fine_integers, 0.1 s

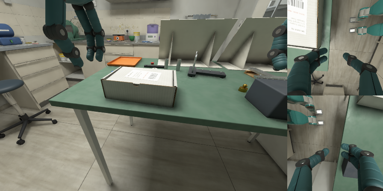R 349 -241 161, -1 1 -100, 100 0 -1, 30, tips 0 -24 145, 12 23 147, -12 23 146. L 426 120 158, 0 0 -100, -99 14 0, 40, tips 0 29 146, 12 -28 147, -12 -28 147. Base. Head 0 32. Camera 198 0 201, 85 0 -52, 0 -100 0
34859,-24074,16149,-22186,-22086,-47,3015,0,-2424,14538,1152,2322,14664,-1151,2281,14643,42569,11963,15784,20633,-23664,-73,3999,0,2918,14567,1151,-2766,14663,-1151,-2816,14666,0,0,0,-2,5498

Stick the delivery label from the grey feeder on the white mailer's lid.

34870,-24075,16061,-22181,-22082,-16,3017,0,-2424,14532,1152,2328,14659,-1151,2313,14632,39679,16010,16044,21188,-23015,-202,4001,0,2912,14572,1152,-2776,14657,-1151,-2822,14643,-8,-8,0,-25,5499
